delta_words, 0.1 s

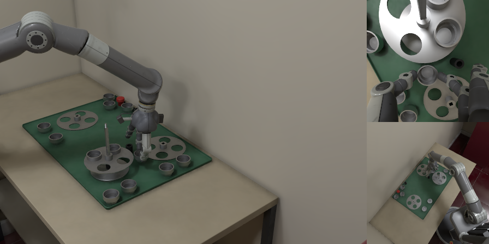R -152 939 1450, -14 99 -2, -27 -2 96, 47, tips 0 -37 175, 30 111 168, 0 34 178, -30 113 166. Base. Camera 999, 0 49 87, 100 0 0

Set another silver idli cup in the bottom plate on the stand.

R right 1 up 20 cw 4 close 15t500516496i500499501m500479494r500492505
